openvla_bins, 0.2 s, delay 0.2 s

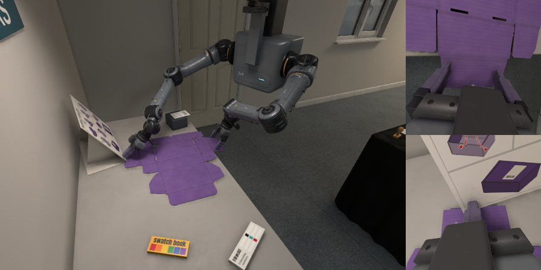R -412 107 1157, -70 71 11, -40 -51 76, 0. L 74 40 1292, -44 73 53, -20 -65 73, 94. Base. Camera 760, 2 -84 -55

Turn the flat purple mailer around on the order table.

128 128 128 128 128 128 0 128 128 128 128 128 128 255 128 128 128
